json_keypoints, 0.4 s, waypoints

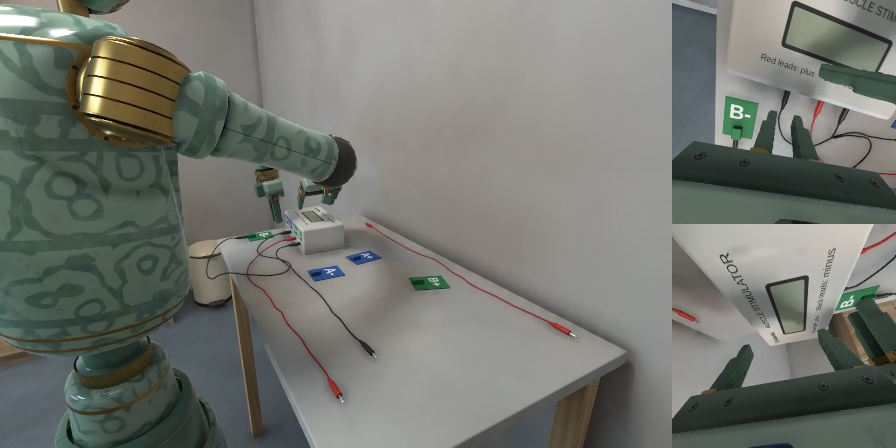R 604 92 117, 26 61 -75, -93 38 -2, 91. L 503 159 79, 11 -6 -99, -34 -94 2, 22. Base. Camera -81 -712 400, 65 69 -32, 72 -70 -3
{"right": {"points": [572.7, 19.0, 206.9, 655.3, 70.8, 117.8, 552.8, 112.5, 115.7]}, "left": {"points": [490.2, 165.4, 198.1, 496.0, 139.0, 79.3, 510.0, 178.1, 78.6]}, "base": [0.0, 0.0, 0.000]}

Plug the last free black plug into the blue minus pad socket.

{"right": {"points": [564.1, -23.9, 221.0, 636.2, 20.5, 121.7, 536.4, 42.2, 111.9]}, "left": {"points": [486.3, 185.9, 209.4, 486.8, 142.4, 95.4, 483.3, 186.1, 87.4]}}
